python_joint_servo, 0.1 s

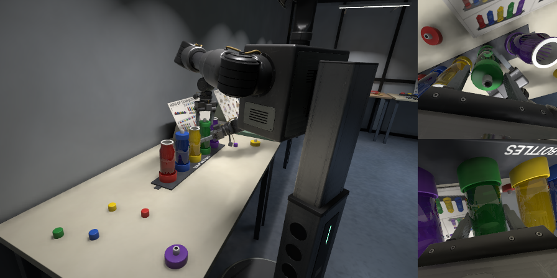R joints 68 29 -121 103 25 -32 72, 560 -28 94, 64 65 -42, -71 70 0, 65. L joints 98 -10 -112 65 -72 16 -25, 558 -32 182, 0 0 -100, -21 -98 0, 73. Torso joints 800. Base. Camera -384 746 537, 71 -61 -34, -64 -77 4
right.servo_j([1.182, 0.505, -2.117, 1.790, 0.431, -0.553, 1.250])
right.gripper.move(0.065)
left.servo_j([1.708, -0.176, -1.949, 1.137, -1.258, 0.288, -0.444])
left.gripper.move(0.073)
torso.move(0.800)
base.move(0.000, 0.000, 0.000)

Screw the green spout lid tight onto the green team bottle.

right.servo_j([1.183, 0.504, -2.118, 1.788, 0.425, -0.552, 1.257])
right.gripper.move(0.048)
left.servo_j([1.711, -0.177, -1.959, 1.138, -1.250, 0.294, -0.189])
left.gripper.move(0.045)
